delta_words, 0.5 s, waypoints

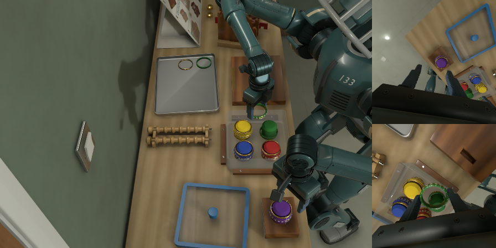R 156 1118 948, 0 100 0, 69 0 72, 65. L 188 962 514, 1 100 0, -59 0 81, 60. Base. Camera 1209, -7 78 63, 100 8 0

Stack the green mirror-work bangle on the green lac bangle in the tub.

R right 40 down 10 near 42 tipaway 0 close 5 L right 0 tipaway 0
